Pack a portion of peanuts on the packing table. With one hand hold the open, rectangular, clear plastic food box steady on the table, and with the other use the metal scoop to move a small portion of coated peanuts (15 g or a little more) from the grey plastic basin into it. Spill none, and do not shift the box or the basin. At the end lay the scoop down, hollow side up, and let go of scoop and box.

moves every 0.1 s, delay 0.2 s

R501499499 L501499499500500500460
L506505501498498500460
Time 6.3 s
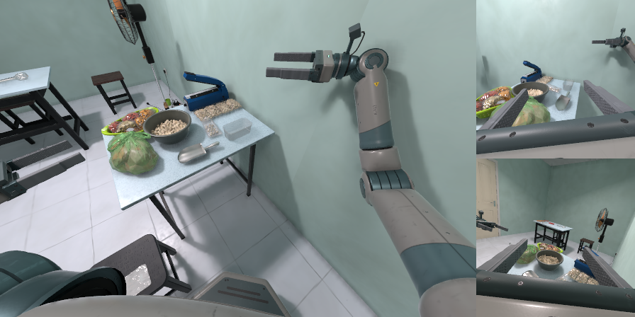C547 R530543396405507531531498595128e605594312 L387580336560507580579480442128e369616211

L514515505495495499460
L523526511490491497467
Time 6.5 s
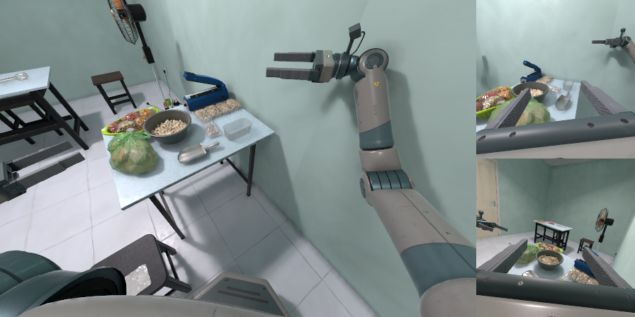C547 R530543396405507531531498595128e605594312 L387580336560507580579480442101e369616211

L530534515487488495500
L532535516486487495500
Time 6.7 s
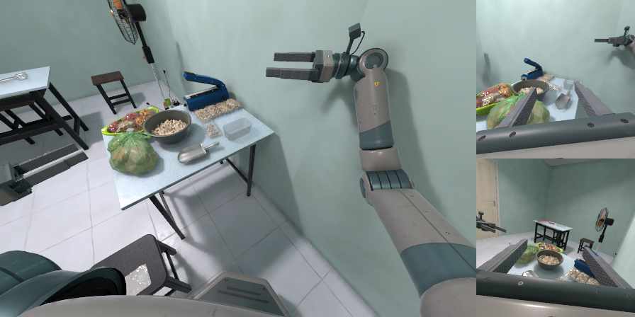C547 R530543396405507531531498595128e605594312 L389583338558510581581478445070e369616210

L529531515487487495500
L525526514488489495500
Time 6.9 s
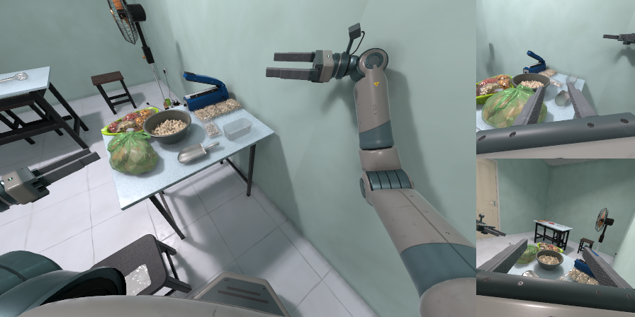C547 R530543396405507531531498595128e605594313 L394590341552515584584471453055e369614207

R501499498 L522521513489490495500
L521519513490491495500
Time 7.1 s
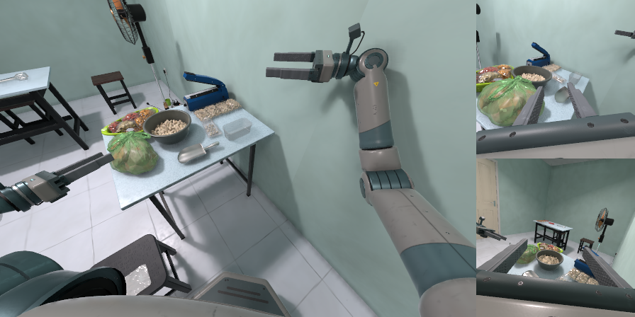C547 R530543396405507531531498595128e605594313 L398594343547519586585467460055e368611205

L521518514490491495500
L521519516489491494500
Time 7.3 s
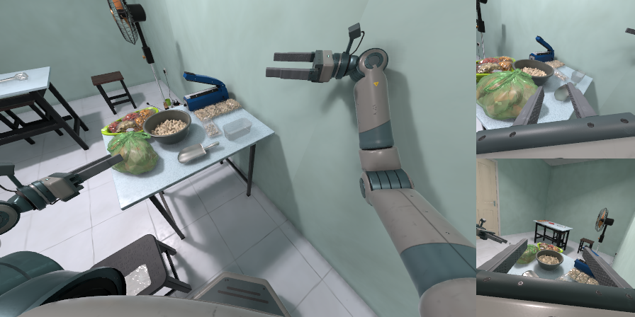C547 R530543396405507531531498595128e605594313 L403599346542524588587460470055e366610206

L522520519487489492500
L524521523485488491500
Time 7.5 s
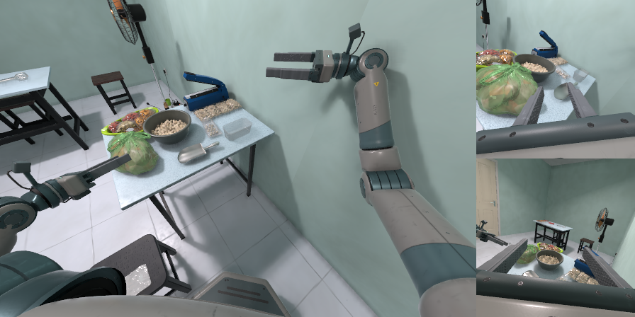C547 R530543396405507531531498595128e605594312 L406602348538528588587456476055e366611209

L527521526483487489500
L529520530481486488500
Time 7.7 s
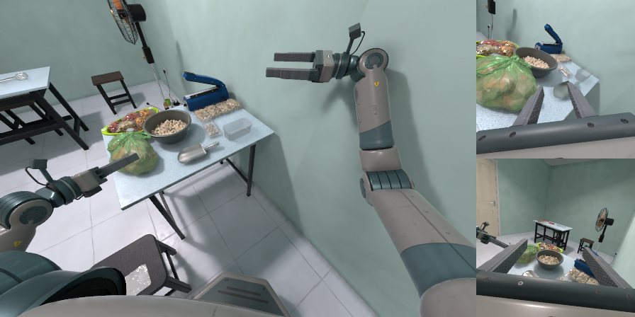C547 R530543396405507531531498595128e605594312 L410606352534533588586450485055e367616215

L531520534479484486500
L533518538477483484500e509511594
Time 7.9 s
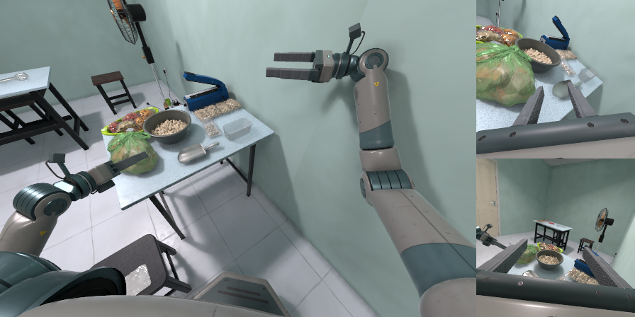C547 R530543396405507531531498595128e605594312 L415610357530540587583444497055e370623225

L535516540476483483500e498491598
L535513540475483483500e489472598
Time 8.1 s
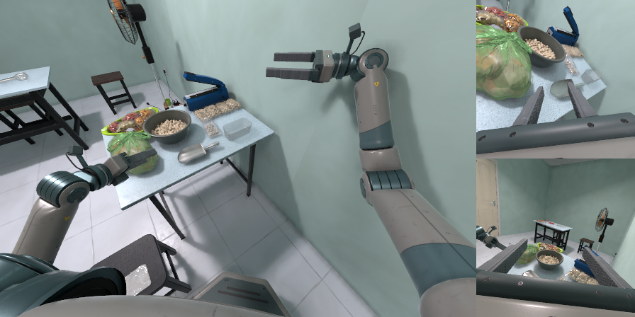C547 R530543396405507531531498595128e605594312 L419613361527546585579439508055e373628238

L534511538475483483500e500472595
L533509537474482483500e521483592
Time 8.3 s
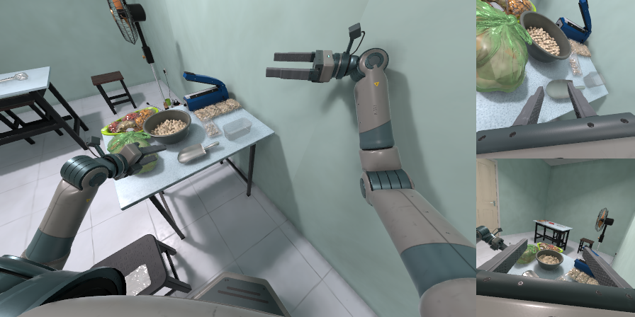C547 R530543396405507531531499595128e605594312 L426617370523557579569433528055e374628254

L534507536473482484500
L537505535473482485500e546489585
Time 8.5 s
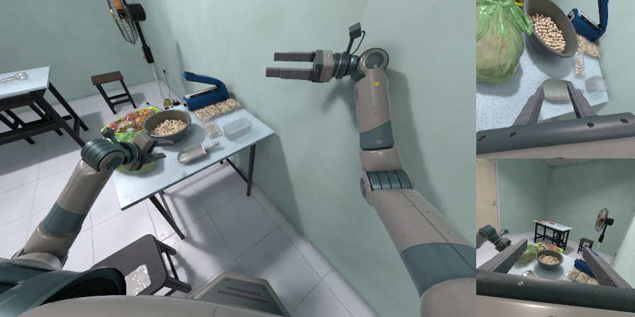C547 R530543396405507531531499595128e605594312 L430618375521564574561432541055e373623270

L539504534473482487500e538475580
L538503531473481489500e530464573
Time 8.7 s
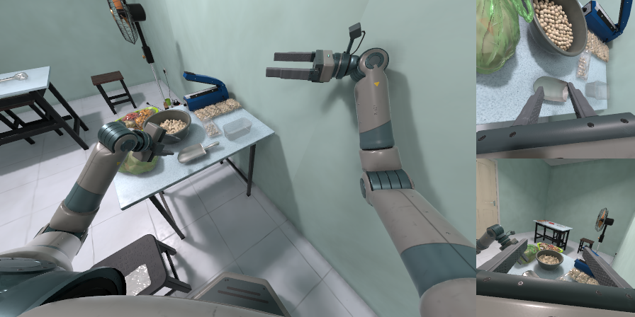C547 R530543396405507531531499595128e605594312 L437621383520575563545436562055e378622285

L535503528474481491500e527460566
L534503525474481494500e531460560
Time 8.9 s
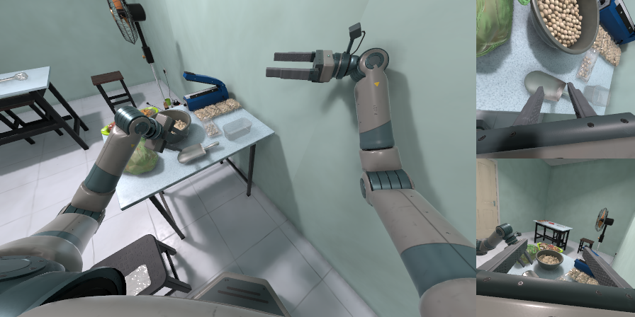C547 R530543396405507531531499595128e605594312 L444622389520583552533444576055e386619299

L533503523475480496500e535460556
L534503521475478500500e540456554
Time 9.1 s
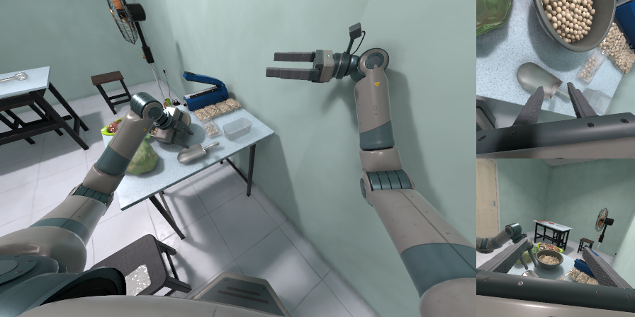C547 R530543396405507531531499595128e605594312 L450623394519589541521456587055e390612311

L534504519475477504500e543452552
L533504516476476508500e547447550
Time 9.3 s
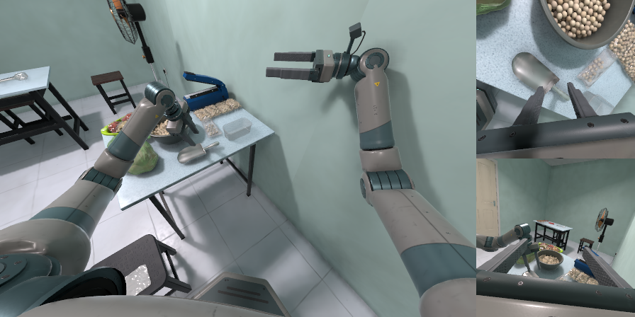C547 R530543395405507531531498595128e605594312 L455624398517594529510469595055e396605321

L530504514478475512500e552445546
L528504512481475515500e557445540
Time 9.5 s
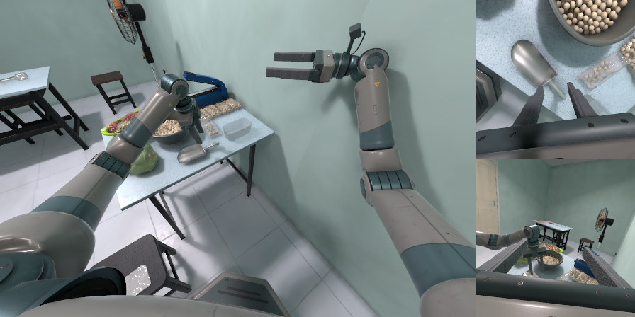C547 R530543395405507531531498595128e605594312 L461625401511598516497485599055e403598330

L525504510484475519500e564445535
L521503507488477521500e566451527
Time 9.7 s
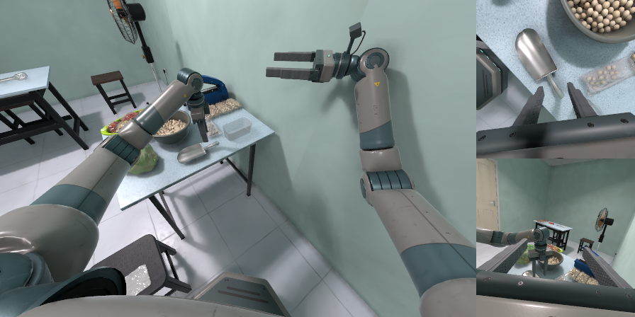C547 R529543395405507531531499595128e605594312 L466626404502600503483498599055e411588338

L516502505492480521500e565459520
L512501503496484518500
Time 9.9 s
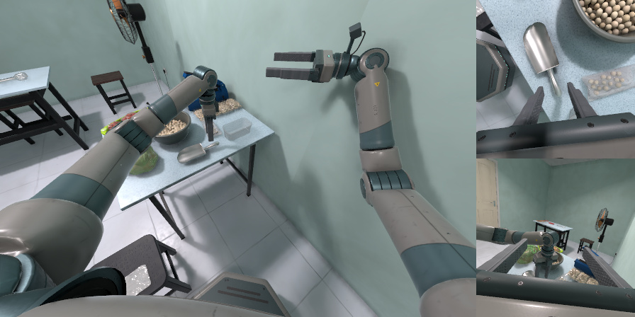C547 R529543395405507531531498595128e605594311 L471627405491599492469505595055e421579344

L508500502498488515500
L505500501500492510500
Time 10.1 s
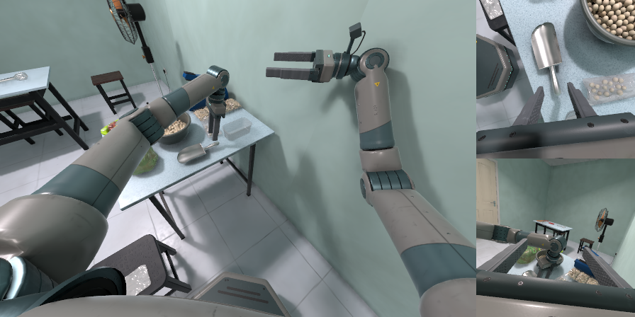C547 R529543395405507531531499595128e605594311 L473628406480597485457505590055e432571348

hold
hold
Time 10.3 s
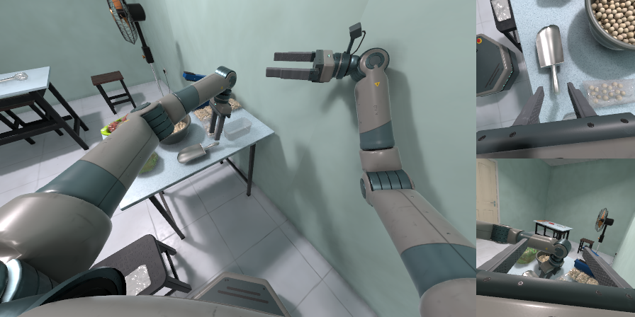C547 R529543395405507531531499595128e605594311 L474628407475595483452503588055e440568349

hold
L499499498500500500500
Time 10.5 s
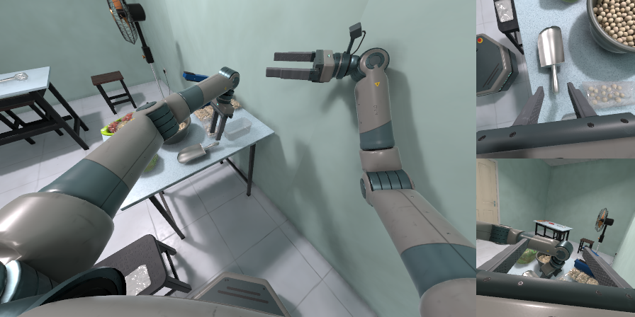C547 R529543395405507531531499595128e605594311 L475628407471594482449500586055e444567350

hold
L500500498
L499504498
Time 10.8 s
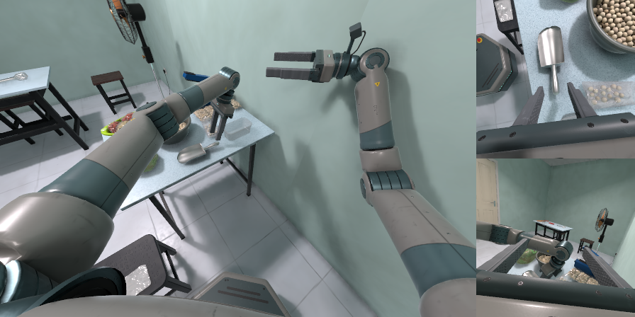C547 R529543395405507531531498595128e605594311 L475628407471594482449500586055e444567350

L498509498
L496519497
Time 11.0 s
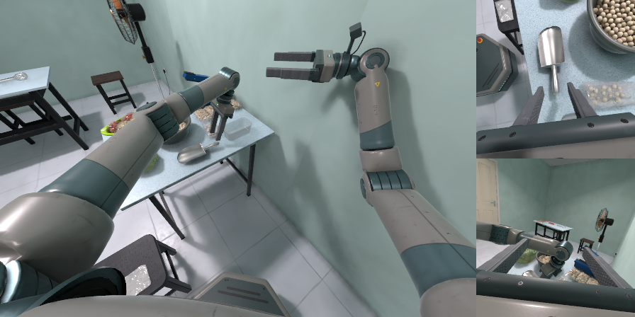C547 R530543395405507531531499595128e605594311 L475628407471594482449500586055e444567350

L496526496
L495530495
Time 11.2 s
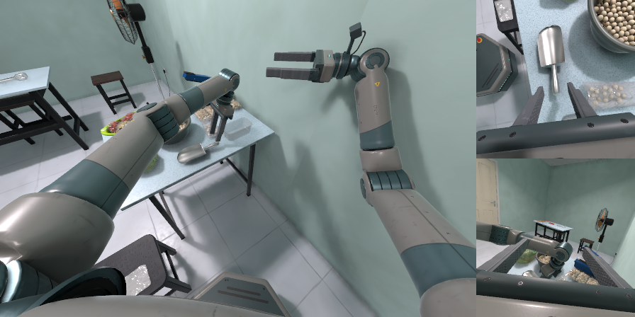C547 R530543395405507531531499595128e605594311 L475630407471594482449500586055e444568349

L495527495
L496522496
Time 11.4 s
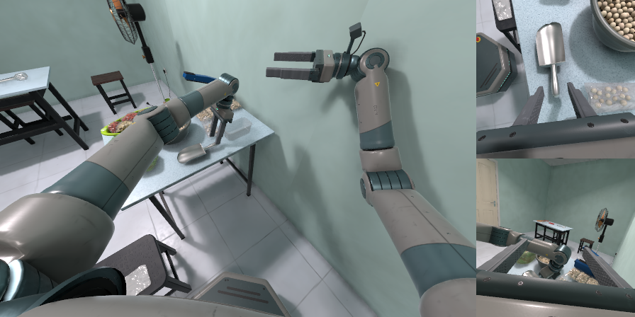C547 R529543395405507531531499595128e605594311 L474635406471594482449500586055e444570349

L497518496
L498512497
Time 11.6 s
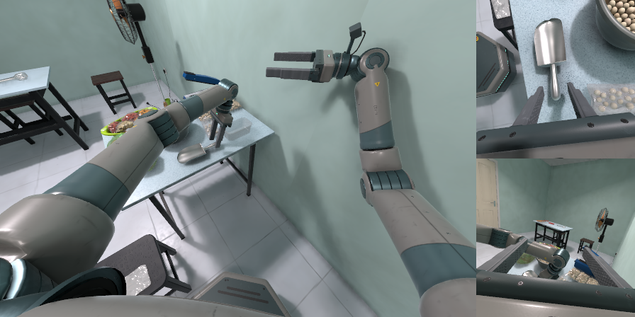C547 R529543395405507531531499595128e605594311 L473640406471594482449500586055e443573348

L498508498
hold
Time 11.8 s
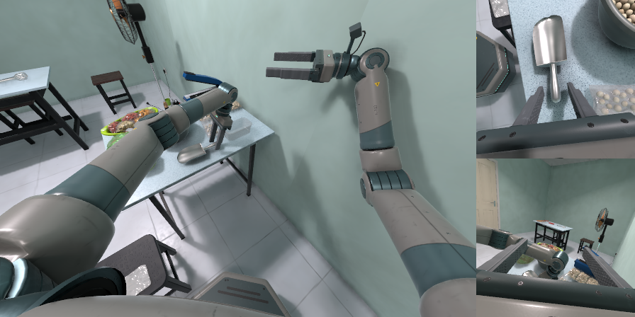C547 R529543395405507531531499595128e605594311 L473643406471594482449500586055e443575348

hold
hold
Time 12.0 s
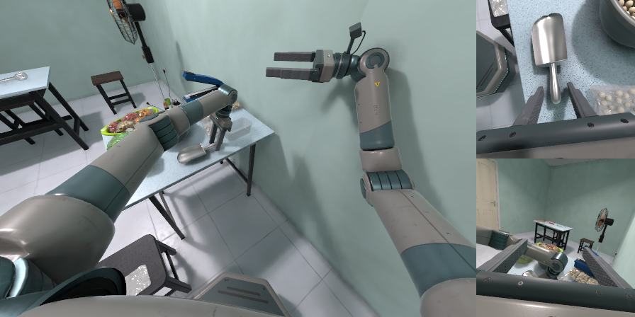C547 R529543395405507531531499595128e605594311 L472644405471594482449500586055e443576348

L500499498
hold
L500499498500500501460
L499499499500500501460
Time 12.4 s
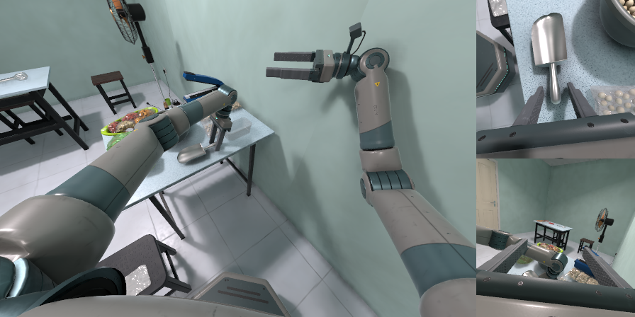C547 R529543395405507531531499595128e605594311 L472645405471594482449500586055e442576348

L500499499500500500460
hold
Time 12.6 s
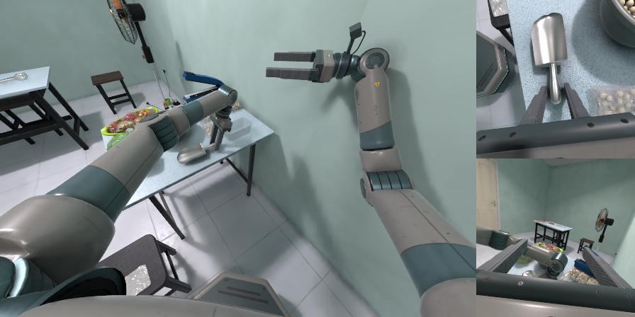C547 R529543395405507531531499595128e605594311 L472645405470594482449500586025e443576348

L500498498500501500500
L500496497501502500500
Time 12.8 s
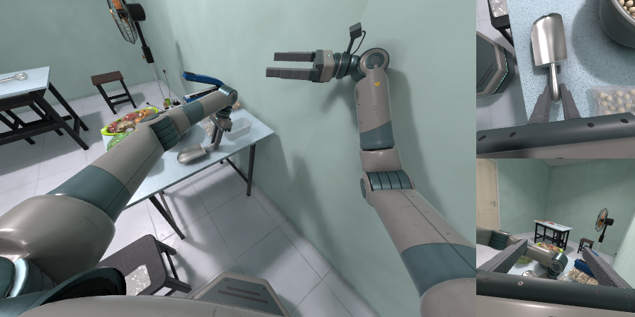C547 R529543395405507531531499595128e605594311 L472645405470594482449500586022e443576348

L501493494501505500500
L501490489500510500500
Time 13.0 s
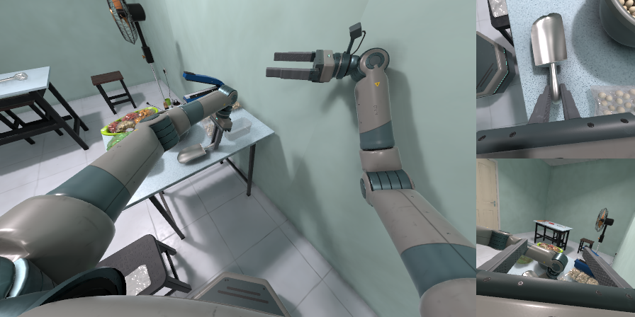C547 R529543395405507531531499595128e605594311 L472645405470594482449500586022e443576348

L502489483500518500500
L503490477500525500500
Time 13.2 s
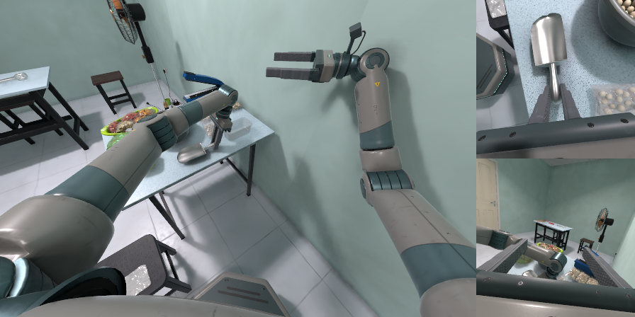C547 R529543395405507531531499595128e605594311 L473644404470594484452499588022e441576348

L503492472500530501500e471495498
L502495469499533501500e469486499
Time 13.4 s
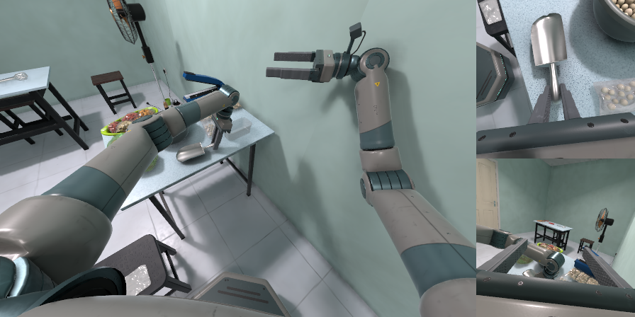C547 R529543395405507531531499595128e605594311 L473642403469594487459499591021e438576347

L500497467499534501500e468482499
L498498467498534500500e468486497
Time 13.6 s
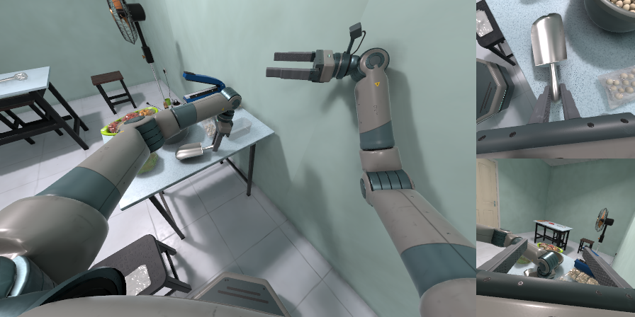C547 R530543395405507531531499595128e605594311 L474641397466594495480498598021e432577347

L495499467498534500500e468494494
L493500467498535500500e467497492
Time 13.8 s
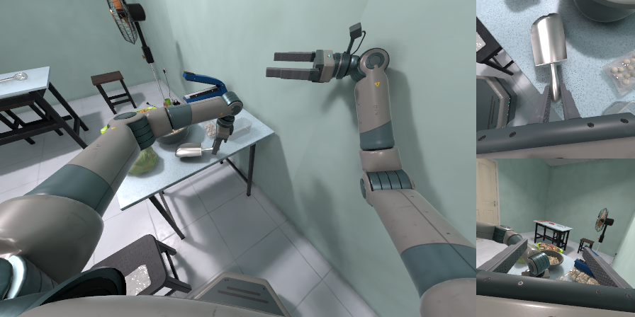C547 R529543395405507531531499595128e605594311 L474641392465594502500498600021e426573347

L491502468499534500500
L489504470499533500500
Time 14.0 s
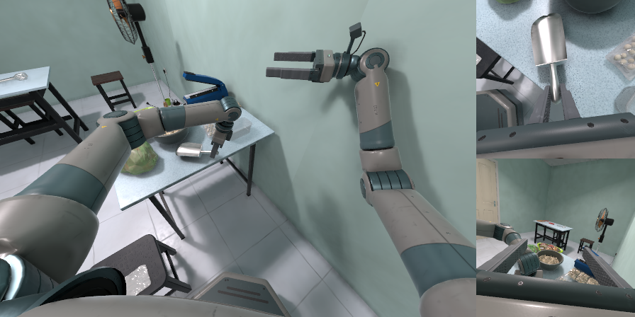C547 R529543395405507531531499595128e605594312 L473641387467594508520499598021e420572346

L489506474499528501500
L491507480500522501500
